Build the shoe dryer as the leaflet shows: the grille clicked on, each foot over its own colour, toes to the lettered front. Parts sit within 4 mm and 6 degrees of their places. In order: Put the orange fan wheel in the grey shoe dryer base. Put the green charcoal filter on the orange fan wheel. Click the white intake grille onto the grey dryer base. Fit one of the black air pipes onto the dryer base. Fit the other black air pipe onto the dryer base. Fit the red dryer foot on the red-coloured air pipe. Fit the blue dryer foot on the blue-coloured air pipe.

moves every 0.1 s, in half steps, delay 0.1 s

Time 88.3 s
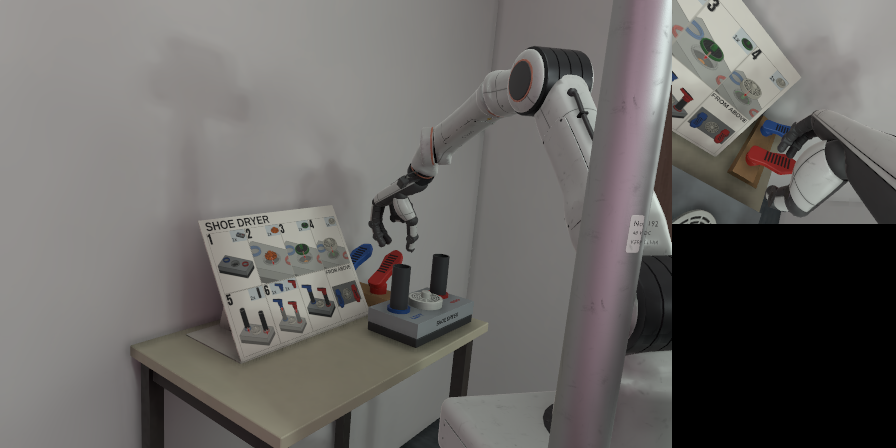C511 R541573587520596519430501571063t522524677i533609678m508609678r486557594l470556584e579481458

R455518517511490495500
R474512510507494497500
R489514505
R499506503
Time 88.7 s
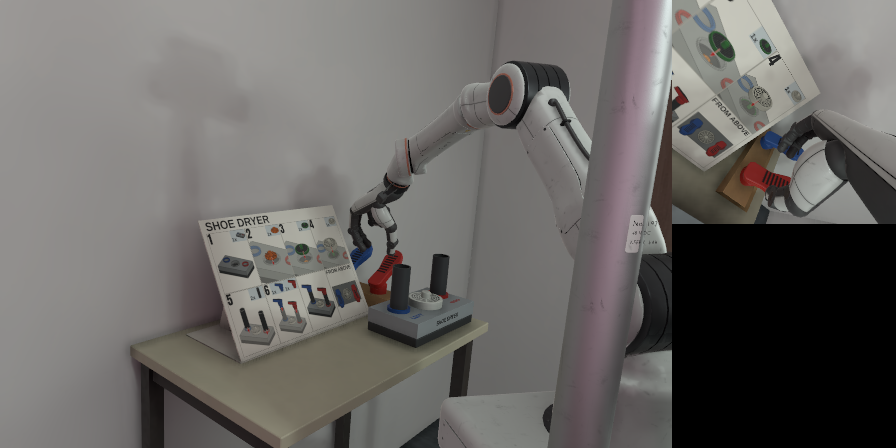C511 R531578591525593527425501566063t522524677i533609678m508609678r486557594l470556584e574486462

hold
hold
hold
hold
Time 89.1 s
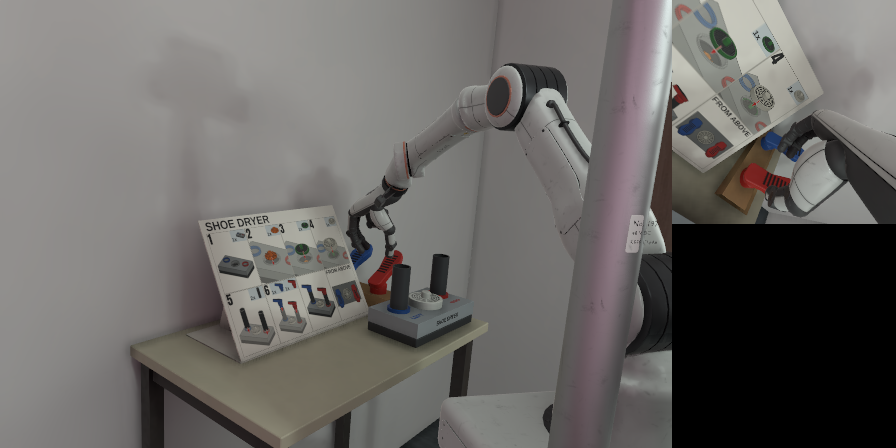C511 R530579592525593528425500566063t522524677i533609678m508609678r486557594l470556584e573486462

hold
R502498499
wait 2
R503504496
R505510496
R506520499
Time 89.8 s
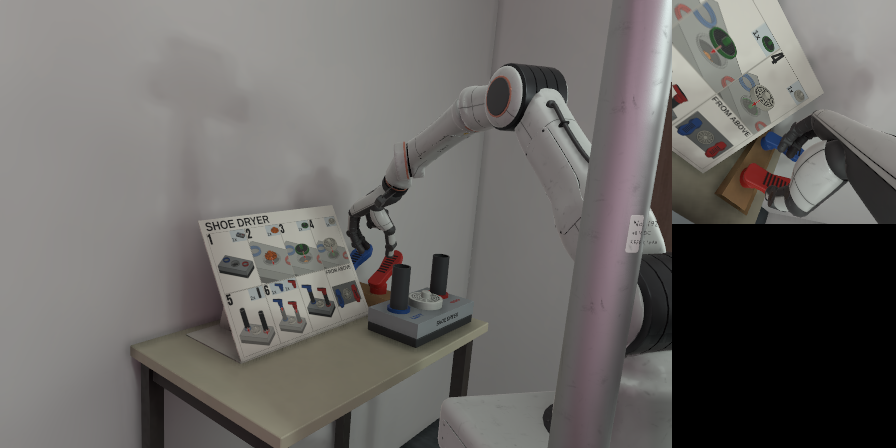C511 R530580592524593528425500566063t522524677i533609678m508609678r486557594l470556584e574486462

R509526505
R510530506
R510526506
R510526506
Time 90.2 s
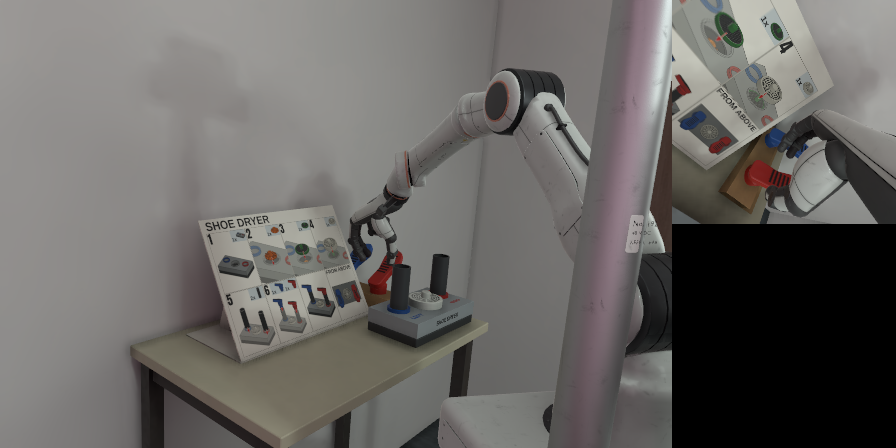C511 R532585593525593528425500566063t522524677i533609678m508609678r486557594l470556584e574488464

R511526508
R510526506
R510526506
R508526507
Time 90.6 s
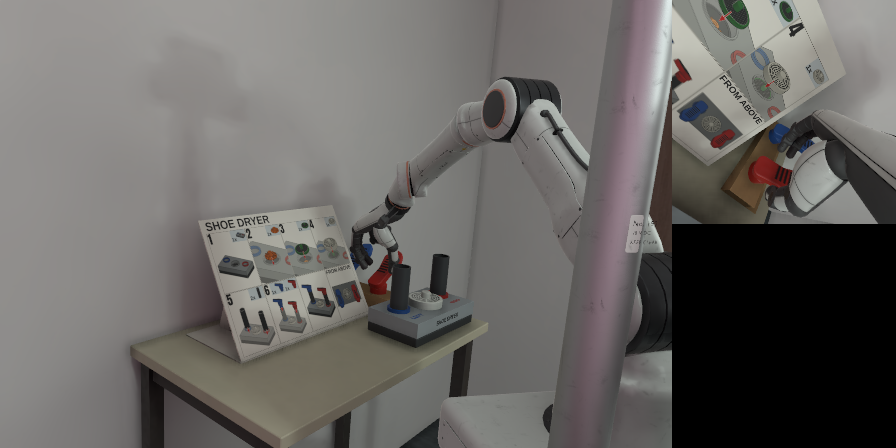C511 R534592595525593528425500566063t522524677i533609678m508609678r486557594l470556584e574491467

R508524507
R507520505
R505512502
R503504501
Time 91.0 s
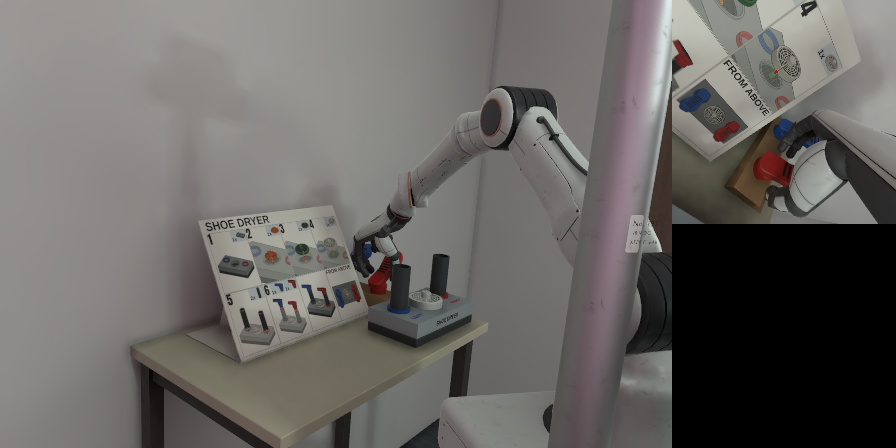C511 R535597597525593528425500566063t522524677i533609678m508609678r486557594l470556584e574494470

hold
hold
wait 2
Rt500505500i500495500m500494499
hold
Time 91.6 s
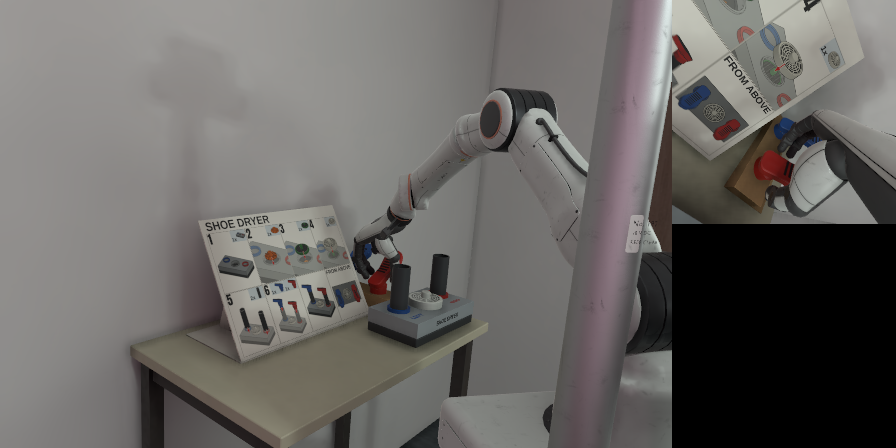C511 R535598597524593528425500566063t522524677i533609678m508609678r486557594l470556584e574495470

hold
Rt500504500i500496500m501496500
Rt499504500i500496500m501496500
Ri500496500m500496500
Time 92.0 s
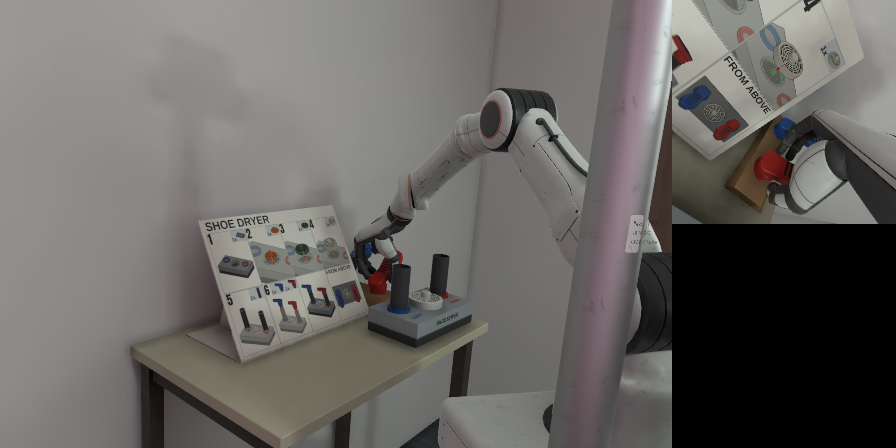C511 R535598597524593528425500566051t522530677i533602678m509602678r486557594l470556584e574495470

Rt500504500i500496500m500496500
Rt500504500i500496500m500496500
Rt500499500i500496500m500501500
Rt500499500i500496500m500501500
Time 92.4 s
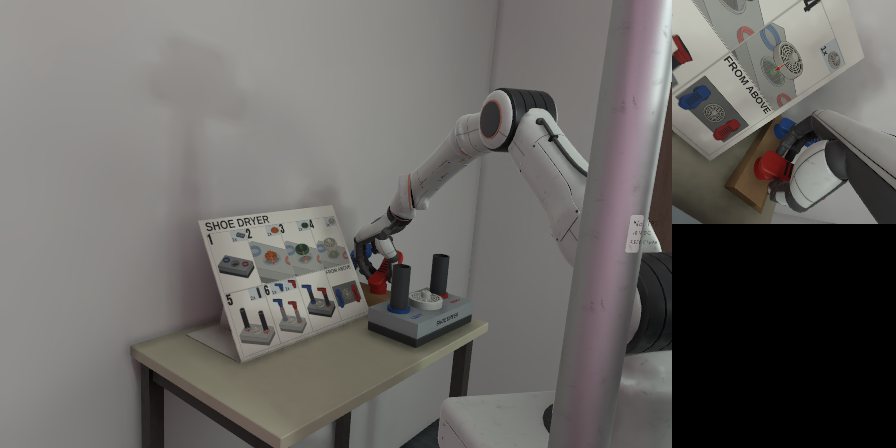C511 R535598597524593528425500566044t521532677i533598678m509599678r486557594l470556584e574495470

Rt500506499i500499500m500498500
Rt501517497i500496499m500492498r500501497l500500497
Rt502526494i499492498m499488497r500500496
Rt502526494i499489497m499488496r500500496l501501496
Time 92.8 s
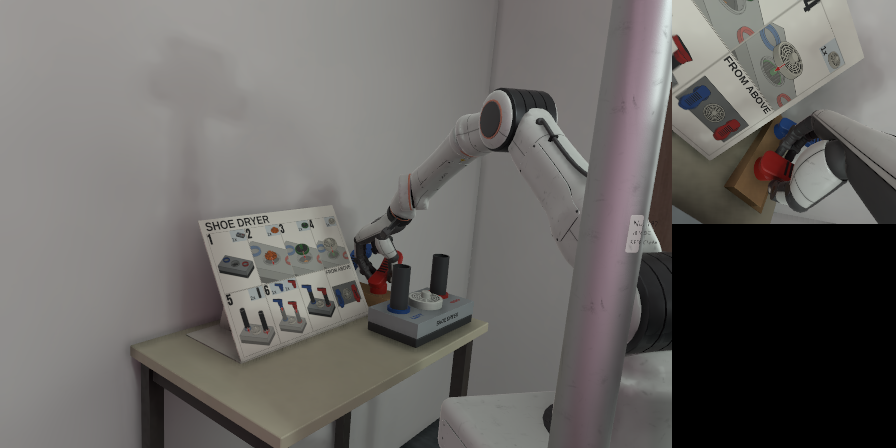C511 R535598597524593528425500566042t521534677i534597678m509598678r486557592l470556583e574495470

Ri498487497m499486496r500500496l501501496
Rt502525494r500500496
Rr500500496l501501497
Ri499488497r500501496l500501497
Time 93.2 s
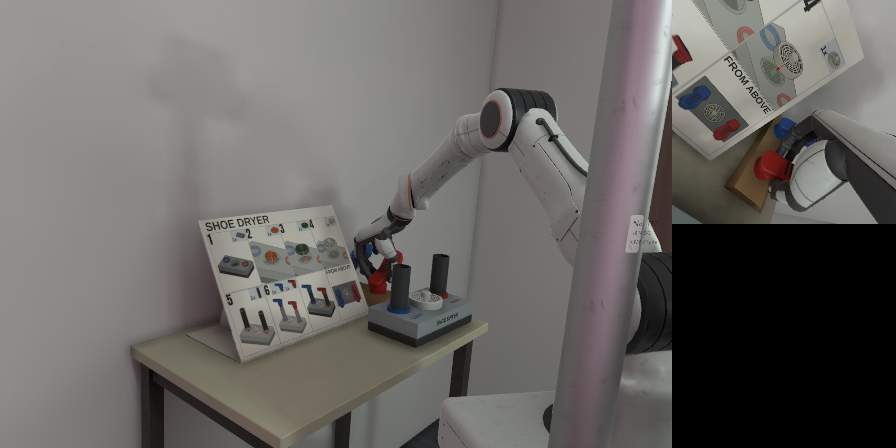C511 R535598597524593528425500566041t521535677i533596678m509598678r486557587l470557578e574495470

hold
R503492496r499501496l500501497
R503486496
R502472499r499501497l500501497
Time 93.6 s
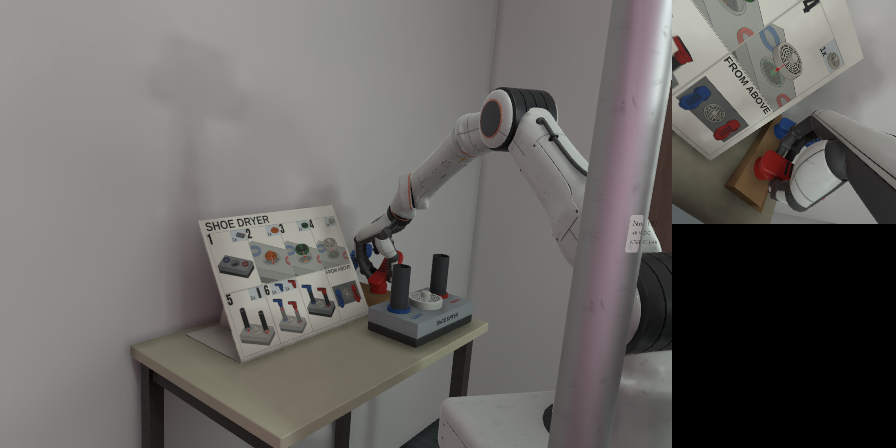C511 R535597597524593528425500566041t521535677i533596678m509598678r486558583l470558575e574495470

R500458500
R504446500r500502498
R509442500500504500500
R521436503500512500500
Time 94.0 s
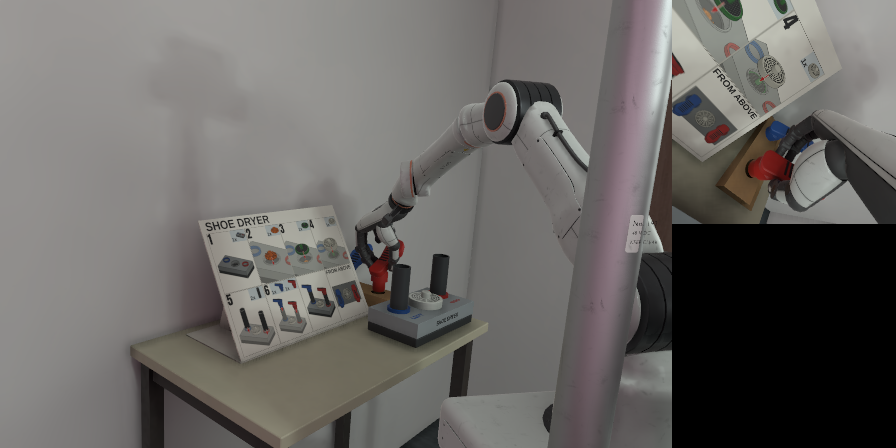C511 R536589597525593528425500566041t521535677i533596678m509598678r486559580l469559573e575492468

R534422506500522500500r500502499
R545416505500530500500
R549412501500534500500
R547416495499538498500
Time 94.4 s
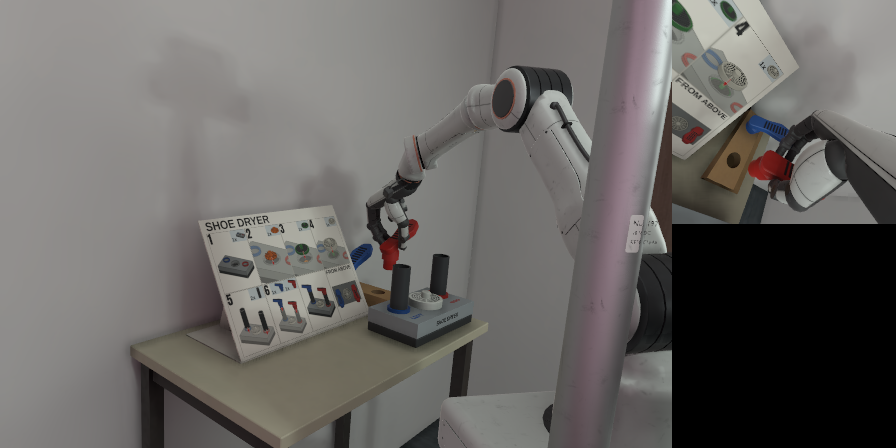C511 R543573598528593523438499578041t521535677i533596678m509598678r486561580l469559572e576487464

R541424489501540497500
R537436480501538497500
R534448473499538498500
R530462470499538498500
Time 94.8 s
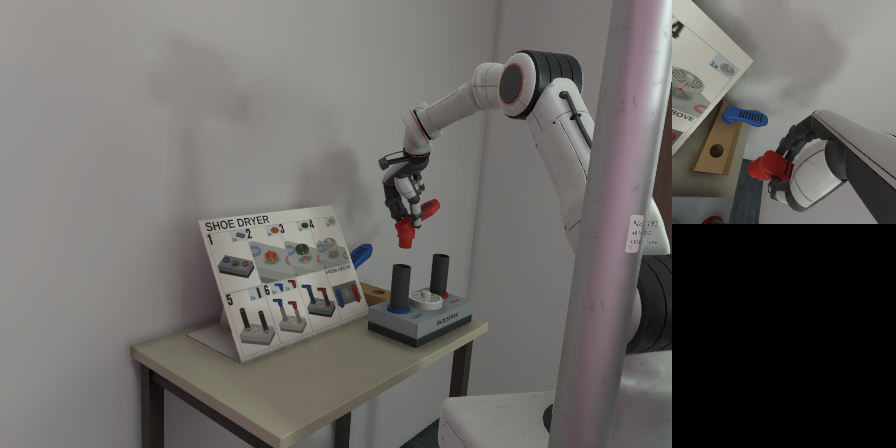C511 R553557595533593515462499593041t521535677i533596678m509598678r486561579l469559572e577482458

R528472471498538496500
R528480471498538496500
R526486472498538496500
R524492471498538496500
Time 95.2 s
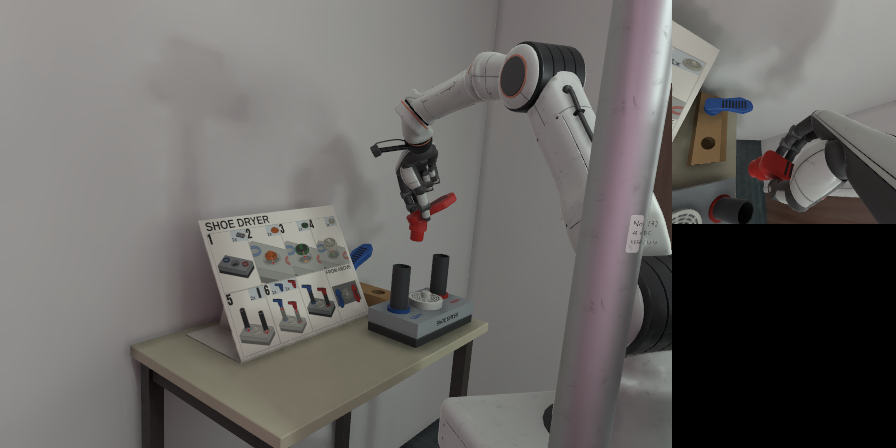C511 R559552588536593504490499600041t521535677i533596678m509598678r486561579l469559572e576479455

R523496474499538498500
R522498476499538498500
R523498478498538496500
R519500480498538496500
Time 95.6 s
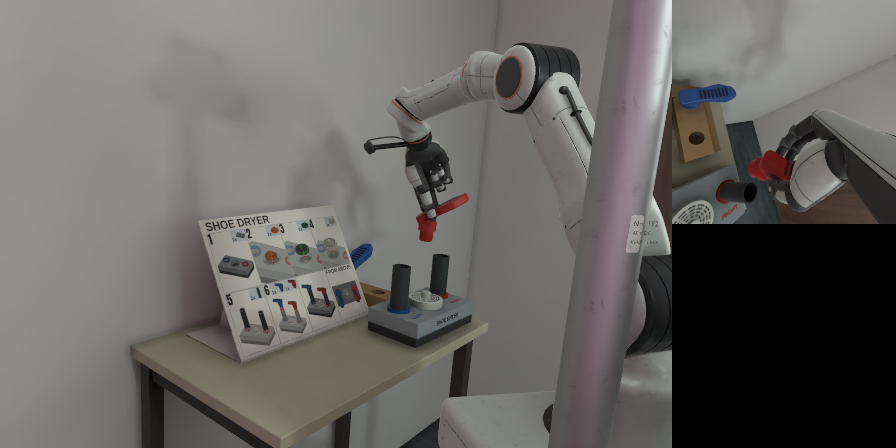C511 R564551583536593494519499598041t521535677i533596678m509598678r486561579l469559572e574480455

R518502482497538499500
R518504482497538499500
R518504482497538499500
R516504483499536498500
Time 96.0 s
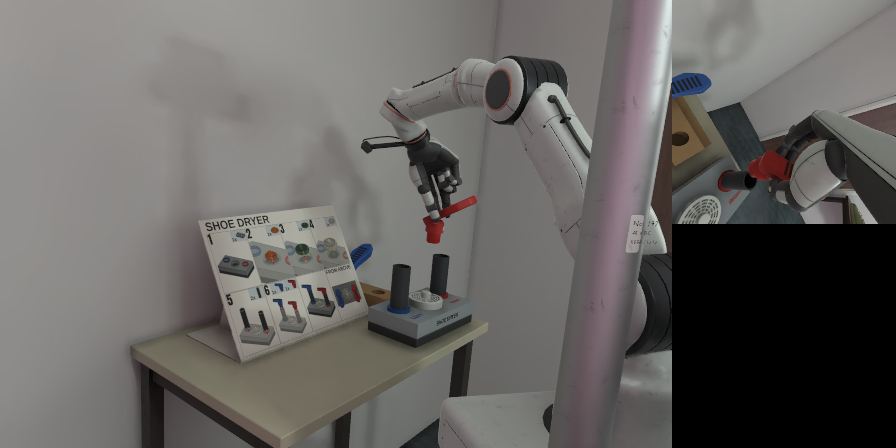C511 R568551579532593484546499589041t521535677i533596678m509598678r486561579l469559572e572484459

R515506486498532496500
R514508487496526497500
R515508486497520499500
R514510487497512499500
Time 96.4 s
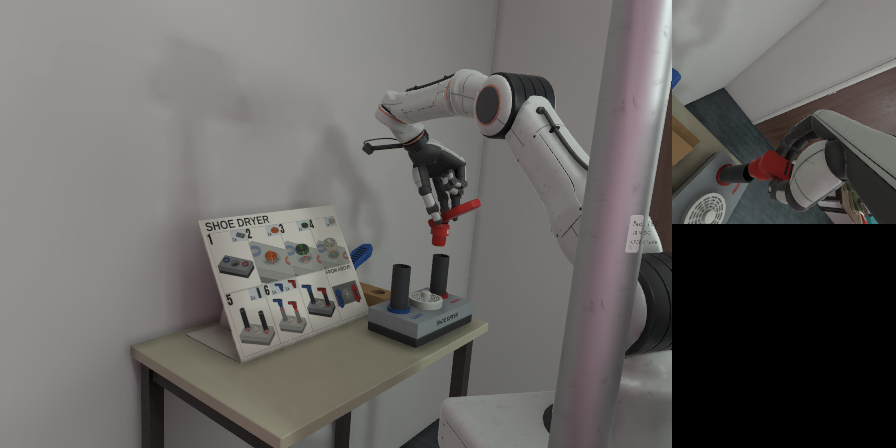C511 R570552576528593477564499576041t521535677i533596678m509598678r486561579l469559572e570490464

R507514492
R503516496
hold
hold
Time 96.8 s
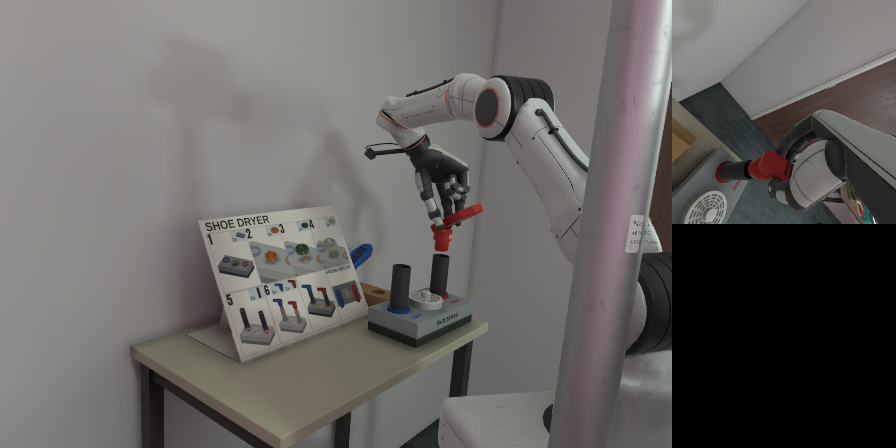C511 R572555574528593475567500574041t521535677i533596678m509598678r486561579l469559572e570491465

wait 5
R501500497
R501506497501500497500
R501508497500500496500
R501510497
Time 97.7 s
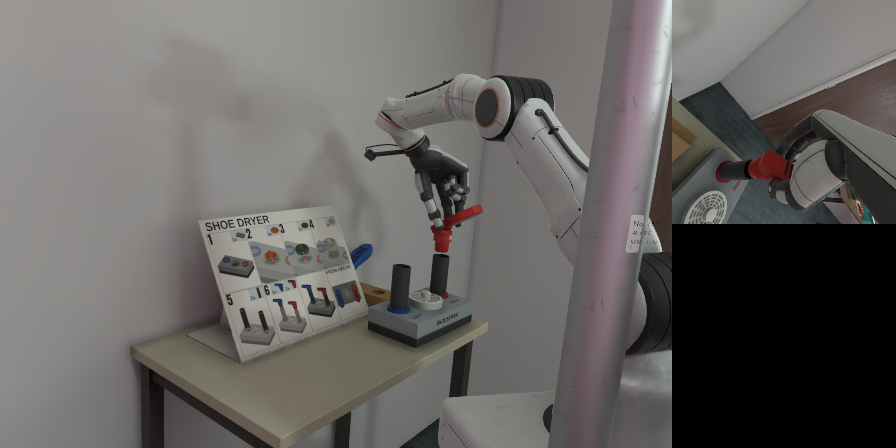C511 R571556574529593475567499574041t521535677i533596678m509598678r486561579l469559572e570491465

R501510497
R503508496
R504508498
R502508499
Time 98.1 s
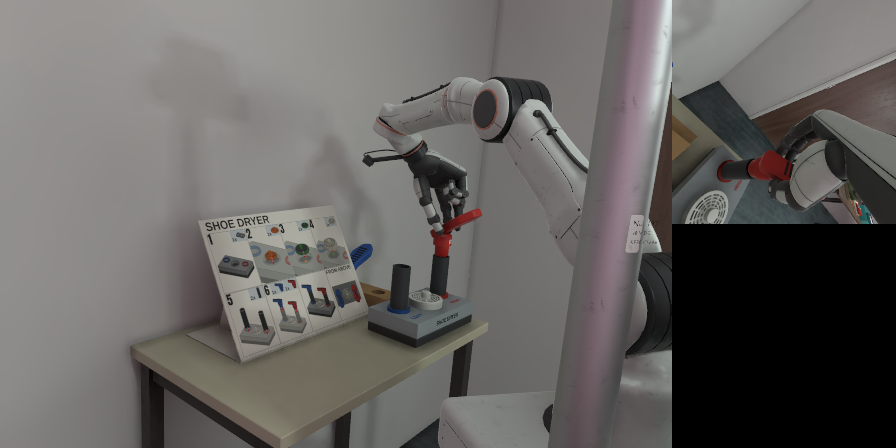C511 R571558574530592475567499574041t521535677i533596678m509598678r486561579l469559572e569491465

R502510499
R501508497
R501508497
R500508500
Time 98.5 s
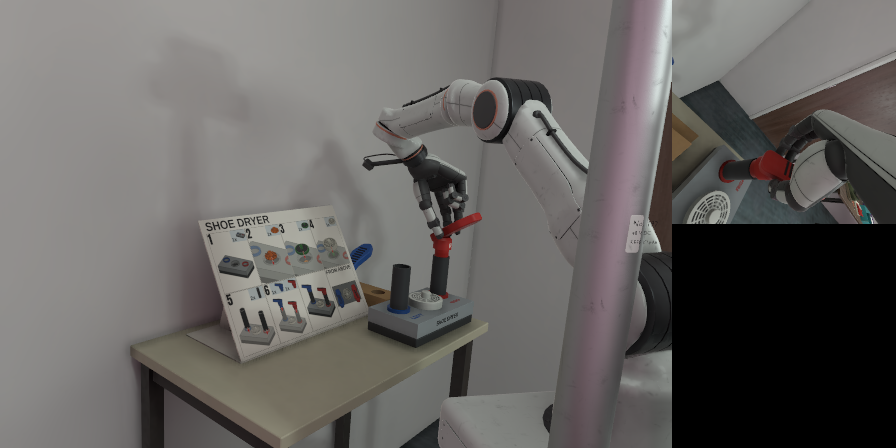C511 R572561574530592475567499574041t521535677i533596678m509598678r486561579l469559572e569492466

R500510500
R500510500
R500508500t501525494m500487495
R499508498
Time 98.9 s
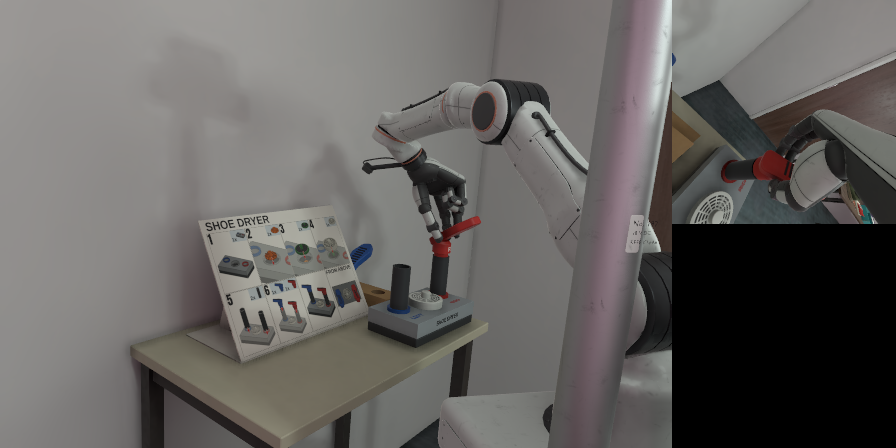C511 R571563574530592475567499574041t521535677i533596678m509598678r486561579l469559572e569492466

R501510497
R501510497
R502508499
R501498497
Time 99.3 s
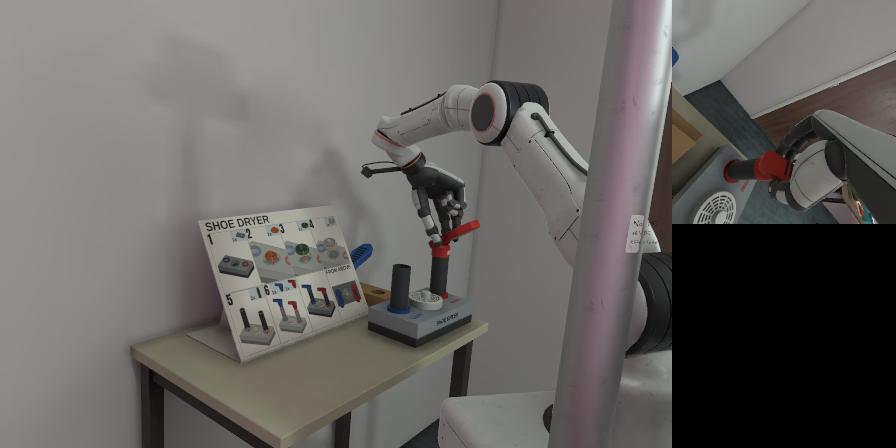C511 R571565575530592475567499574041t521535677i534596678m509598678r486561579l469559572e569493466

hold
hold
R502498499
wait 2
Rt502520495i499491497m499489496
R502500499t501508499i499496499m500496499
Rt500499500i500501500m500501500
R501500497t500499500i500501500m500501500
Rt500499500i500502500m500502500
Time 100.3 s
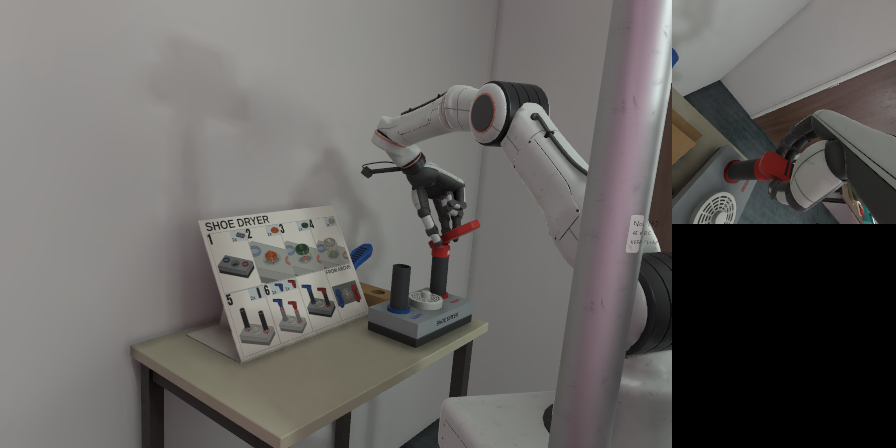C511 R571565575530592475567499574043t520533677i533596678m509598678r486561579l469559572e569493467

Rt500498500i500502500m500502500
Rt501496500i500506500m500505500r500499501l500499501
Rt501496500i500506500m500505500r500496504l500499504
Rm500503500r500497509l500498505
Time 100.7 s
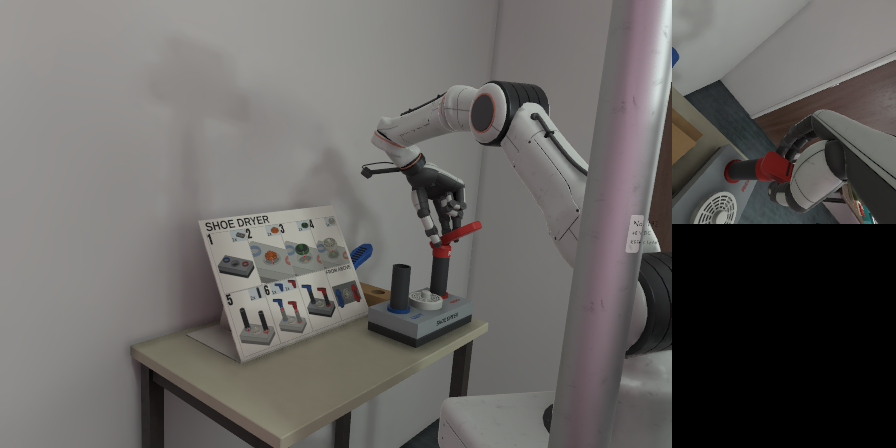C511 R571566575530592475567499574049t520531677i533599678m509602678r486561580l469559573e569493467

Rt501501500i500501500m500499500r499500507l500500506
R502494499t500496500i500505500m500504500r500499505l501499505
R498486501t500495500i500506500m500505500r500500503l500500504
R494472505r500500503
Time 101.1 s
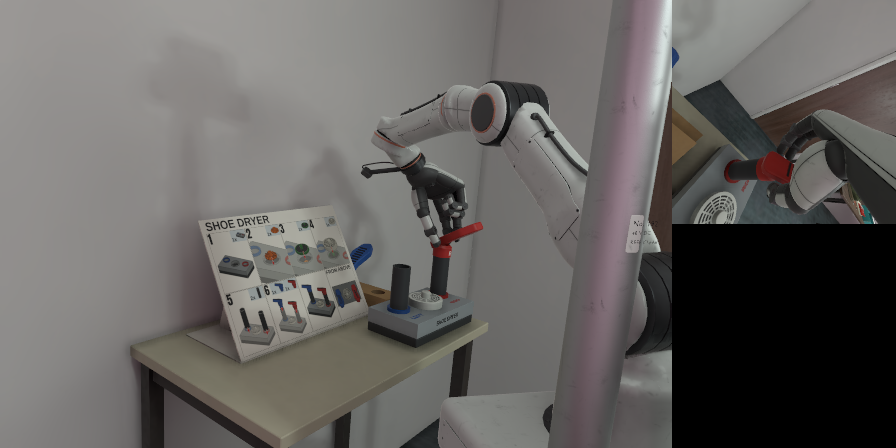C511 R571565575530592475567499574055t521529677i533604678m509604678r486559588l469557579e569493467

R487456511r500500503l500500502
R485446514502494499500r500500503l501500502
R484442517504482498500
R486446518504472500500r500499502l501499501
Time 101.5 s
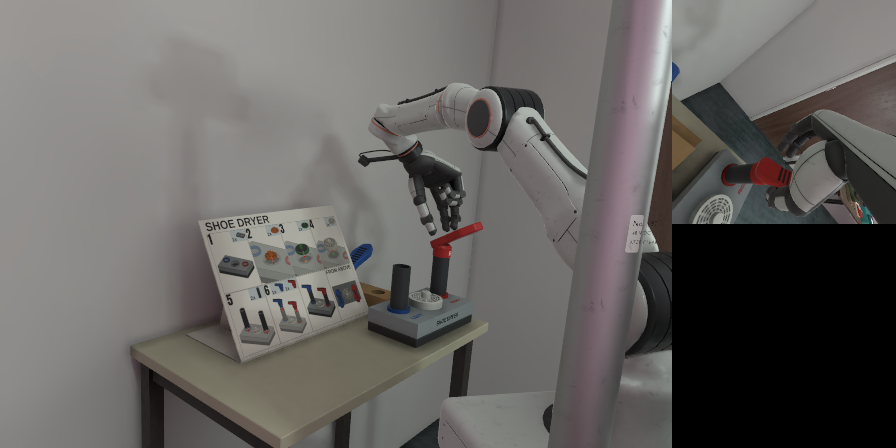C511 R568557577530592476566498575065t521524677i533610678m509609678r486558592l469557582e568495468

R491456518507466501500l501499501
R495464518509464500500
R496468520509464500500l500499501
R496468524508464503500
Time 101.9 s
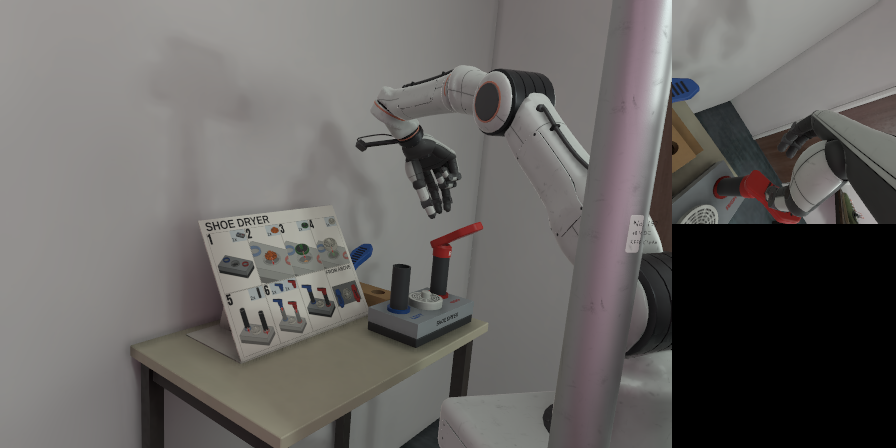C511 R566547582536592487546494589065t521523677i533610678m509609678r486557594l470556584e570487462

R496468529508462503500
R498468532509462505500
R497470535509462505500l501500500
R497472539509462505500
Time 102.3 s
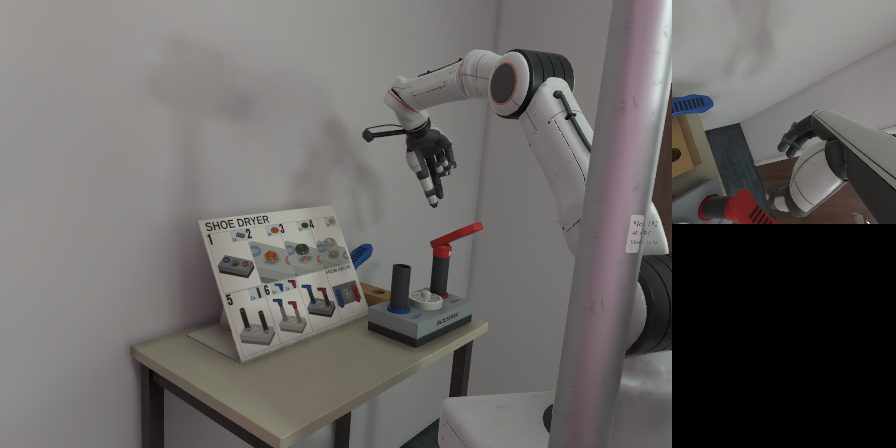C511 R565541589537593502520490597065t521523677i533610678m509609678r486557594l469555584e574481457

R495476545509464505500
R491478551510464506500
R487482555508462507500
R482490555508462507500
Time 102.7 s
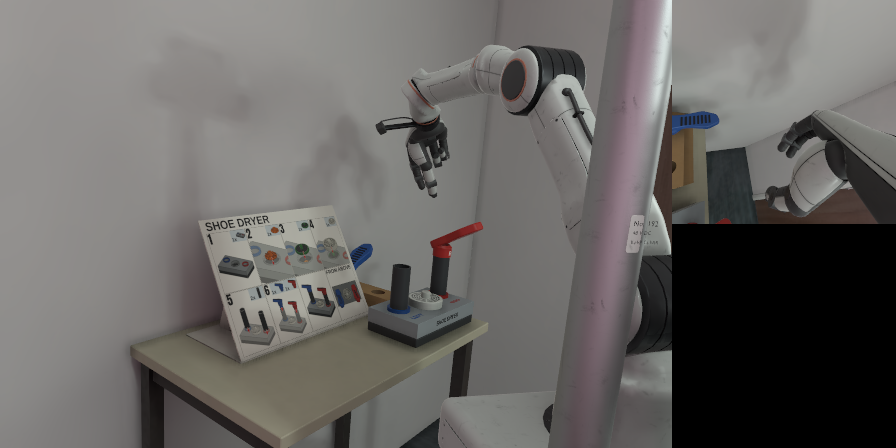C511 R562536600532593516493486599065t521523677i533610678m509609678r486557594l470555584e577481457

R475498559508462507500
R463512558508462507500
R454528553509464509500
R445546542507464510500
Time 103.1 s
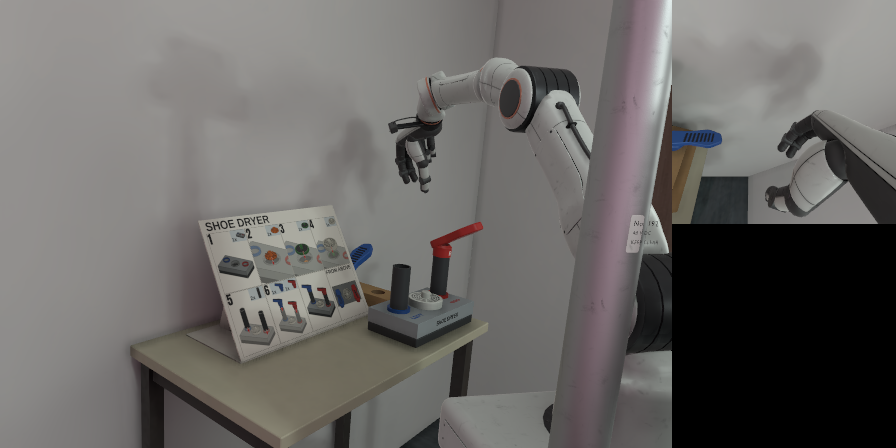C511 R556535613523593527466481592065t521523677i533610678m509609678r486557594l470555584e579488465

R439558529506464508500
R434570514504464509500
R432578502505466511500
R434582492505468511500
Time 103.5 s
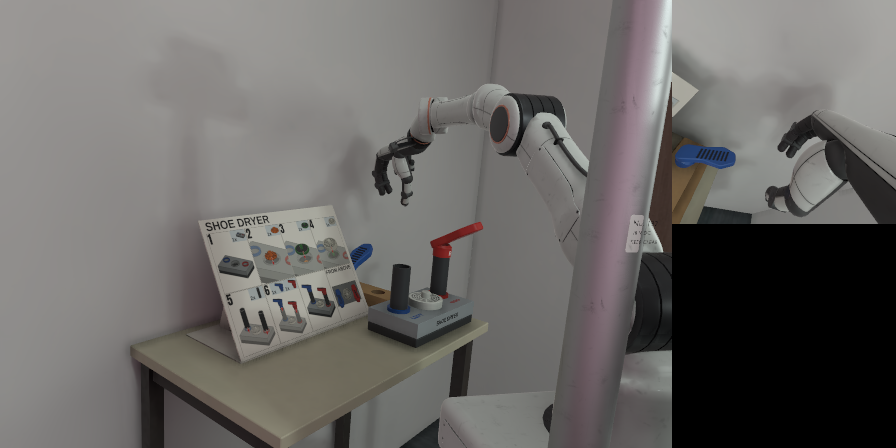C511 R542547620511593535443477579065t521523677i533610678m509609678r486557594l470555584e579497473

R439584483504472509500
R444582476502474508500
R447582472501476506500
R456570472501482506500
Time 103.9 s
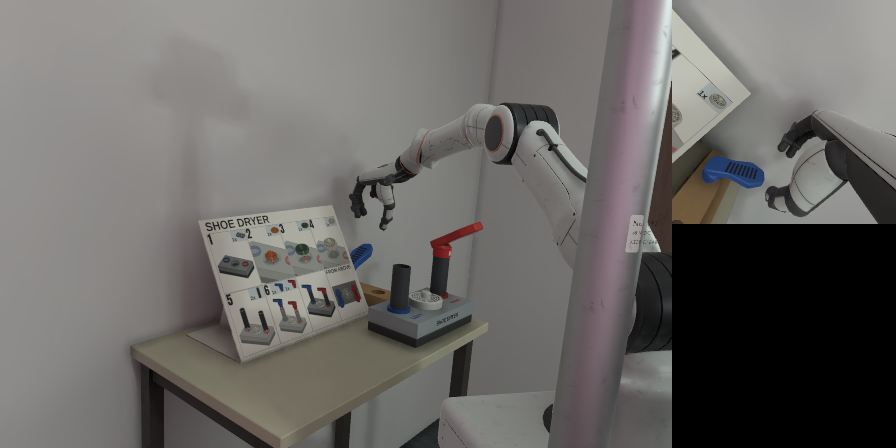C511 R527565617498592538429472564065t521523677i533610678m509609678r486557594l470555584e577501475

R466556476500488504500
R479540484
R489528490
R496512495
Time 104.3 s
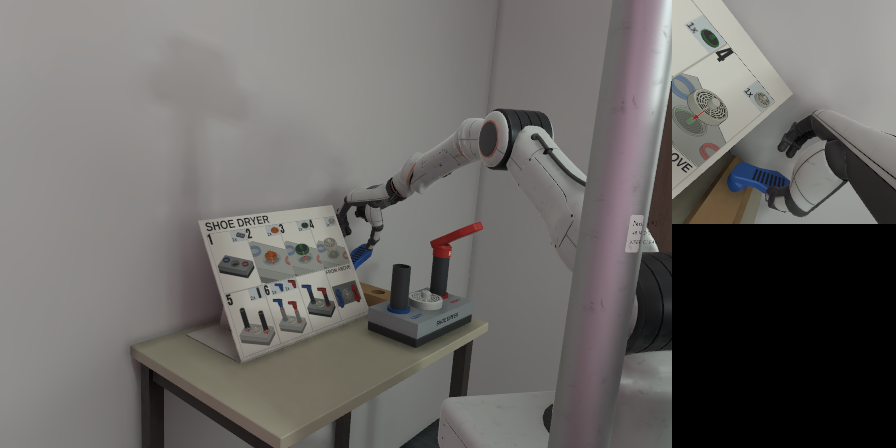C511 R518578613492592538423470557065t521523677i533610678m509609678r486557594l470555584e576503476

hold
hold
hold
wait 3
R493500495
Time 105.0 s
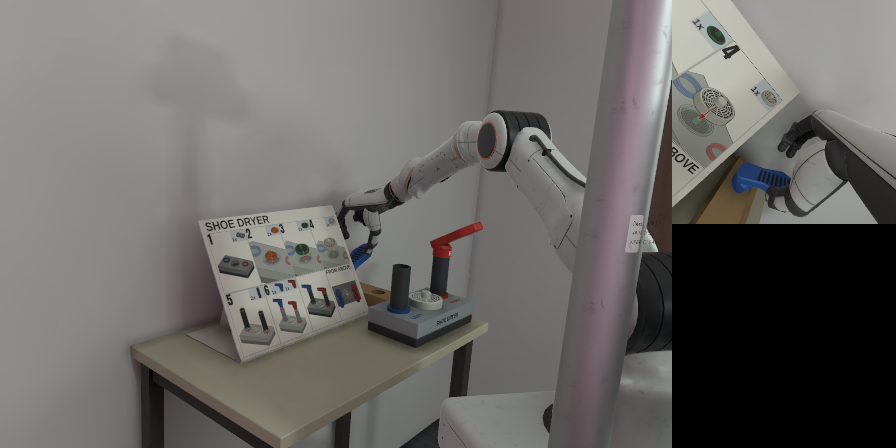C511 R518580613492592538423470557065t521523677i533610678m509609678r486557594l470555584e575503476

R482504491
R477510489
R478516491
R487526495
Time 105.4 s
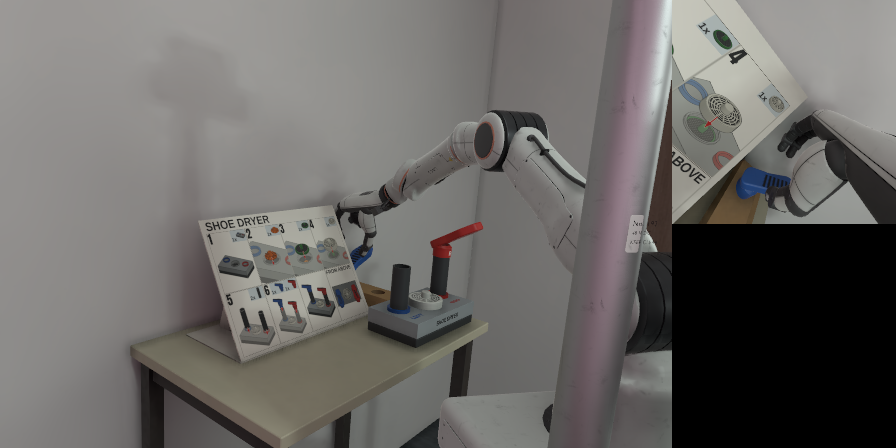C511 R514582611492592538423470557065t521523677i533610678m509609678r486557594l470555584e574503476

R496536500
R504538503
R506534504
R509532505
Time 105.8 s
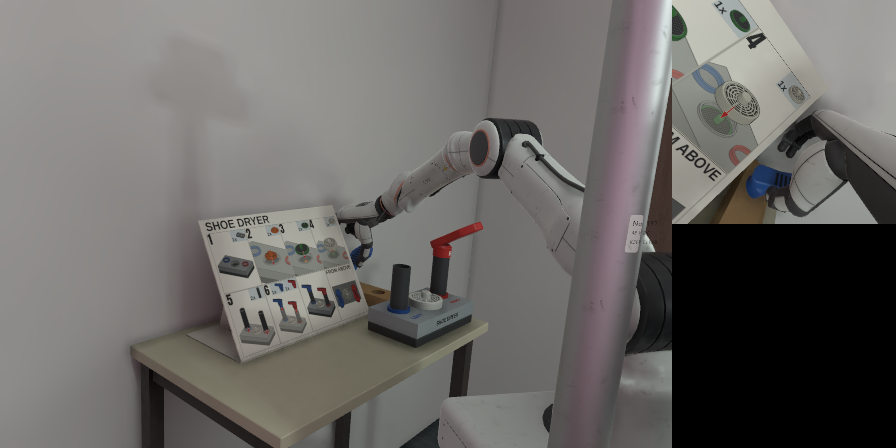C511 R513589612492592538423470557065t521523677i533610678m509609678r486557594l470555584e573507477

R509534505
R507534505
R506532504
R506524504
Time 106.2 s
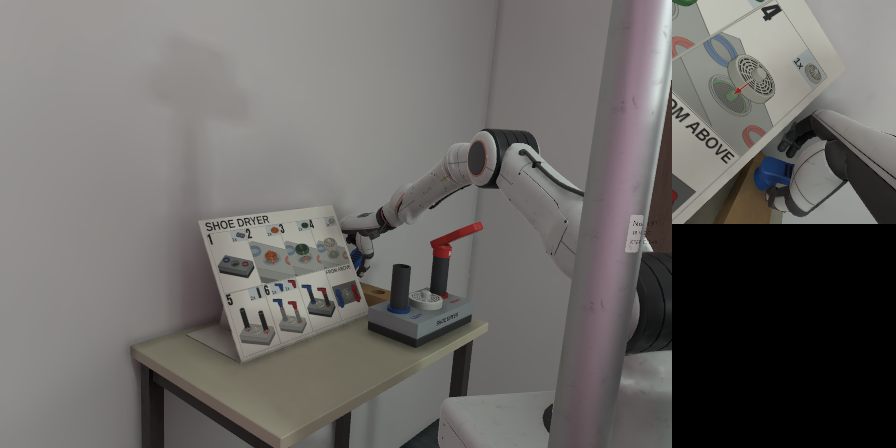C511 R514597613492592538423470557065t521523677i533610678m509609678r486557594l470555584e573511479

R505514502
R503506501
hold
hold
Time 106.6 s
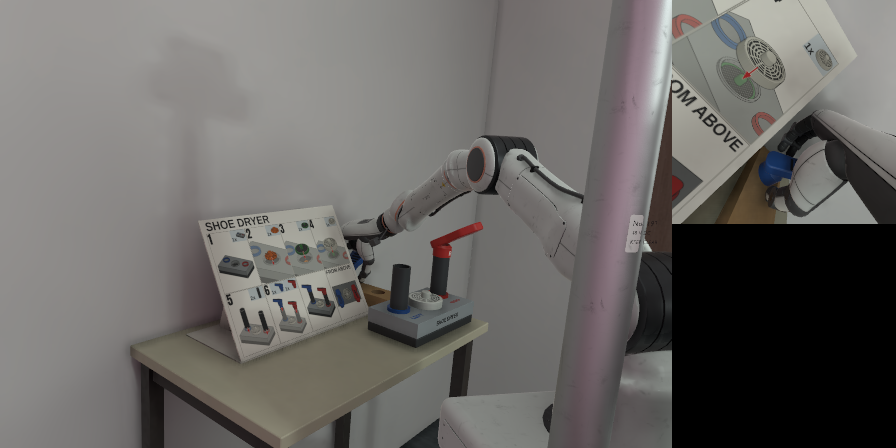C511 R515601614492592538423470557065t521523677i533610678m509609678r486557594l470555584e573514481

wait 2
Rt500506500i500496500m500495500
hold
Ri500495500m500495500
Rt500505500i500496500m500495500
Rt500504500i500496500m500495500
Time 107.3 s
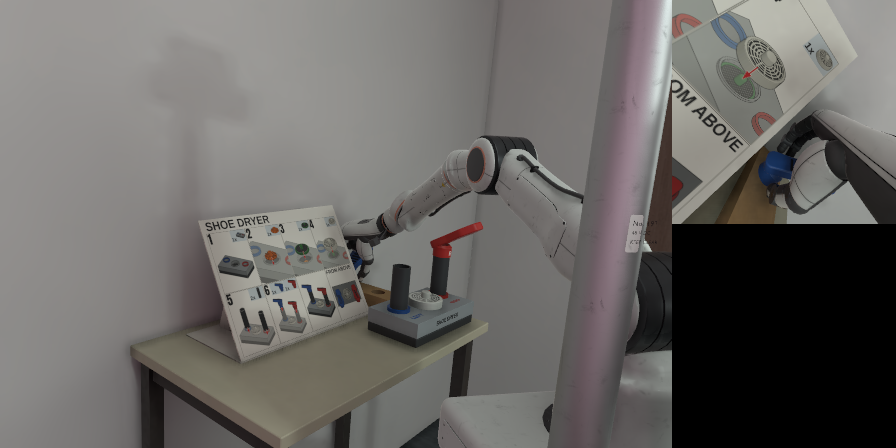C511 R514601614492592538423470557055t521529677i533606678m509605678r486557594l470555584e573514481

Rt500504500i500496500m500495500
Rt500505500i500496500m500494500
Rt500501500i500496501m500499500
Ri500496500
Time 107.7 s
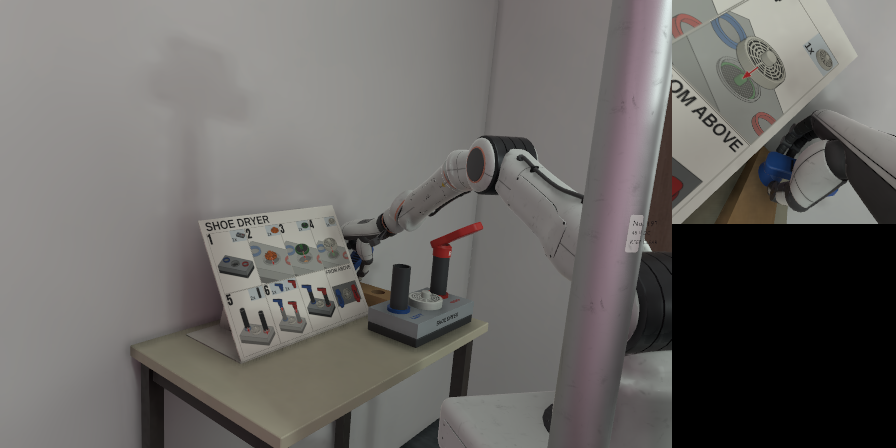C511 R514601614492592538423470557047t521532677i533601678m509600678r486557594l470555584e573514481

Ri500495500
Ri500494499
Rt500506499i500498500m500497499
Rt501516497i499495499m499492498r500501497l500501497
